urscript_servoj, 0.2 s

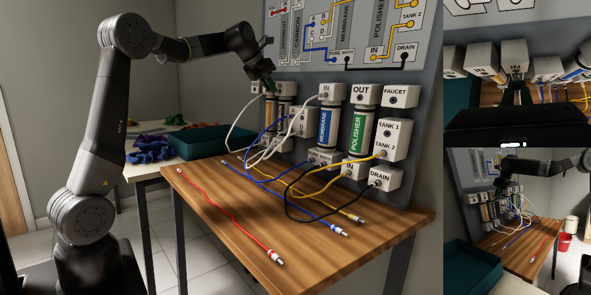R joints -18 29 51 -13 63 20, 721 100 1111, 63 -1 -77, 0 -100 0, 12. Torso joints 273. Base. Camera 91 -628 1171, 48 83 -29, 87 -50 -1
servoj([-0.3112, 0.5036, 0.8867, -0.2255, 1.0985, 0.3466])
rq_move(226)
set_torso([0.273])
set_base([0.000, 0.000, 0.0000])

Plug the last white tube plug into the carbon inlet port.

servoj([-0.3102, 0.5081, 0.8798, -0.2241, 1.1010, 0.3451])
rq_move(255)
